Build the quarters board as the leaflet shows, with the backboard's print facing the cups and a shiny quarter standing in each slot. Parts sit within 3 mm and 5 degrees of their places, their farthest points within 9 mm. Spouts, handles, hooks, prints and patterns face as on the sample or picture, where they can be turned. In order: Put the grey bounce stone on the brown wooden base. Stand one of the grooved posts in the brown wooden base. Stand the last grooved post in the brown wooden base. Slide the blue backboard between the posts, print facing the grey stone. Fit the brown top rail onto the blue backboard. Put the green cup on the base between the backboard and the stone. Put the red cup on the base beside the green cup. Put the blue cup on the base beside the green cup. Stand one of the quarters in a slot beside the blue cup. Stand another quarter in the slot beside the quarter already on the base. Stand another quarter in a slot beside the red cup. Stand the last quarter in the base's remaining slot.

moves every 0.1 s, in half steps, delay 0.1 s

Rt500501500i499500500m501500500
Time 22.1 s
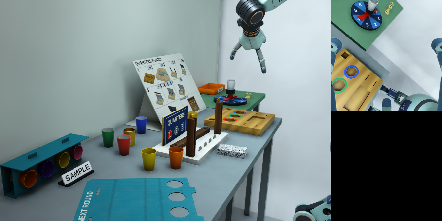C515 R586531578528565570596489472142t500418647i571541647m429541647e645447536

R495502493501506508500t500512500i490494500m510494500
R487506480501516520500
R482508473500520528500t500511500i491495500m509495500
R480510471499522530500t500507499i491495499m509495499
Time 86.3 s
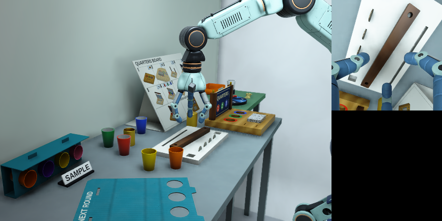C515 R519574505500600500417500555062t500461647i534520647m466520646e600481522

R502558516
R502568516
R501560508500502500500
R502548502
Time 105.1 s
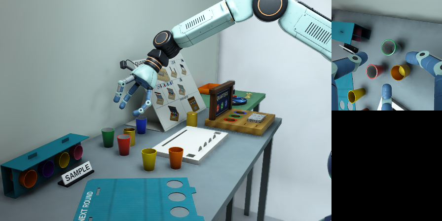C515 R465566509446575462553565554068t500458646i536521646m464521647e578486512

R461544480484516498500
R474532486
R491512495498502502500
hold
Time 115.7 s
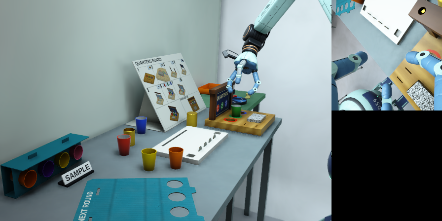C515 R568557546470572438531569565068t500458647i536521646m464521647e620456526

R488502470500462500500
R486502470498462500500
R486502470498462500500
R486504470500464500500
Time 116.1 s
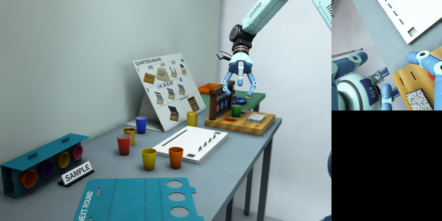C515 R566557539489572432512569571068t500458647i536521646m464521647e615459527

R484504469500464500500
R482502469500462500500
R484502469500462500500
R482502469500462500500
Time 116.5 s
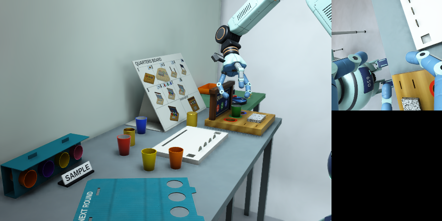C515 R563558532508572432491569572068t500458647i536521646m464521647e608462526

R482502471500464500500
R480504471500462500500
R480504473500462500500
R480502471498462500500
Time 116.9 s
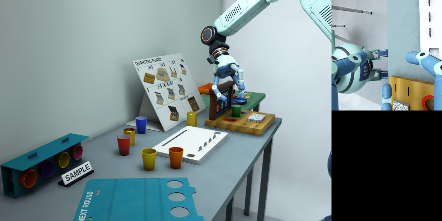C515 R559559526527573437471569567068t500458647i536521646m464521647e602465523

R478502472498464500500
R476502472500464500500
R476502472500464500500
R476504472500462500500
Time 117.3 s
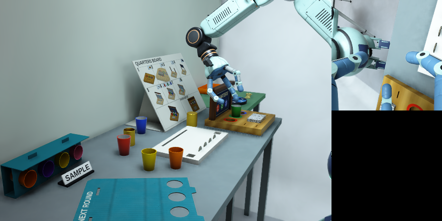C515 R555559520544572447454569556068t500458647i536521646m464521647e594470519

R476502474500462500500
R476502474500462500500
R475502476500462500500
R473502476500464500500
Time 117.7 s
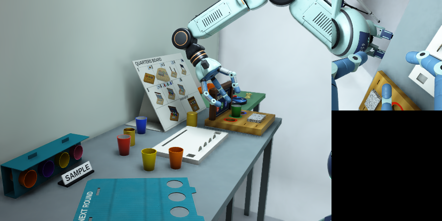C515 R550560515557572462440569540068t500458647i536521646m464521647e587474514

R473502476500464500500
R473504478500462500500
R473502478500462500500
R471502477500464500500
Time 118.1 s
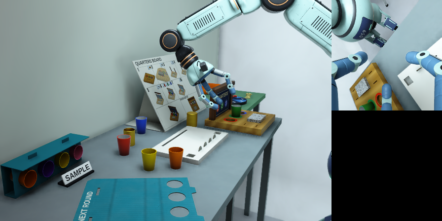C515 R545560510566572479431569522068t500458647i536521646m464521647e581479508

R473502480500464500500
R471502479500462500500
R471502479500462500500
R470502481500462500500
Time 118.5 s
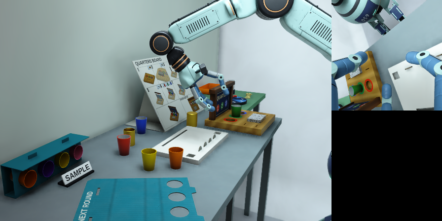C515 R538561506569572498428569502068t500458647i536521646m464521647e576484500

R472502484500462500500
R472502484500462500500
R470502483500462500500
R470502483500462500500
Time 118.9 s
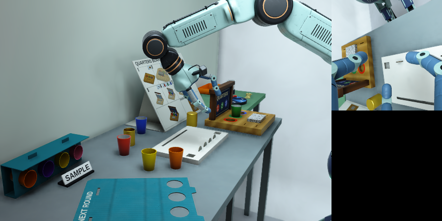C515 R532561503567572518430569481068t500458647i536521646m464521647e573489493

R472502484500462500500
R472502484500462500500
R470502485502464500500
R472502486502464500500
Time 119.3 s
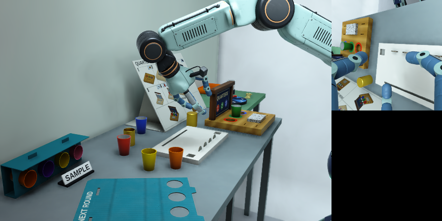C515 R525561500558572538440569460068t500458647i536521646m464521647e571492485

R472502484500462500500
R472502484500462502500
R475502488500468500500
R487500494500482500500
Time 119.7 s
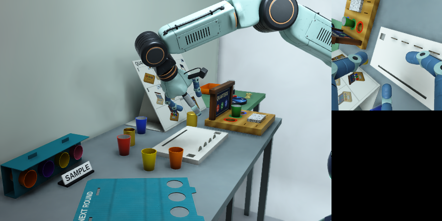C515 R518562497545572553453569445068t500458647i536521646m464521647e572492479

hold
hold
R489500492500484500500
R478502487500468500500
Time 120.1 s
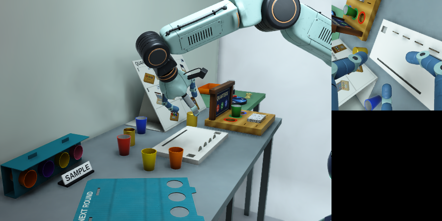C515 R517562497542572555456570443068t500458647i536521646m464521647e572491479

R472502484500462500500
R472502486500462500500
R472502486500462500500
R472502486500464500500
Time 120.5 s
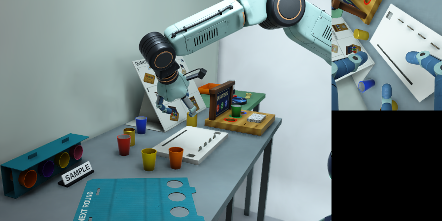C515 R511562494527572564472570434068t500458647i536521646m464521647e573489475

R472500486500462502500
R472502486500462502500
R474502486500462500500
R472502486500462500500
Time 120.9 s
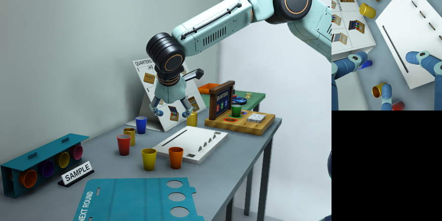C515 R504562491508572569492570429068t500458647i536521646m464521647e576486473

R472502488500462500500
R472502488500462500500
R472502488500462500500
R474504488500462500500
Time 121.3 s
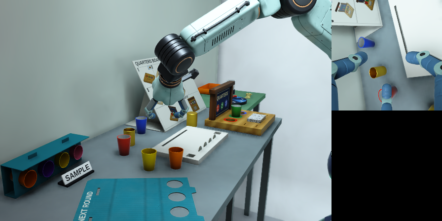C515 R497563488489572569512570429068t500458647i536521646m464521647e579482473

R474504488498462502500
R473504490498462502500
R471504490500462500500
R471506490500462500500
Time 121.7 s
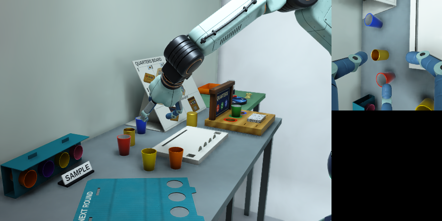C515 R491564486469572562532570435068t500458647i536521646m464521647e582478474

R471508490500462500500
R473506492500462500500
R473508494500462500500
R471514494500464500500
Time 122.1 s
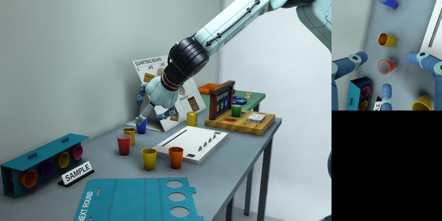C515 R484565483453572552549570448068t500458647i536521646m464521647e583475476

R455532491500472502500
R444548494498482502500
R460536496498492500500
hold
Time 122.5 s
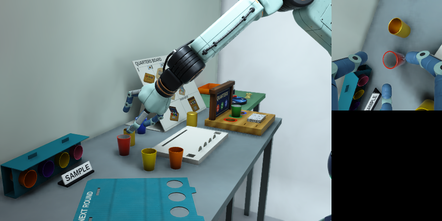C515 R475572481444572541559570459068t500458647i536521646m464521647e580479478

R500500500
hold
R498504502
R489518506
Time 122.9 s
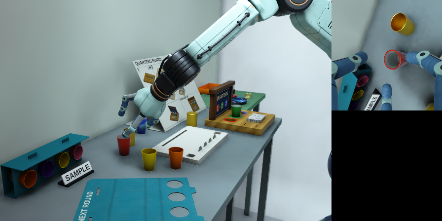C515 R473573481443572540559569459068t500458647i536521646m464521647e579481478

R480532511
R476538514
R473538516
R478530515
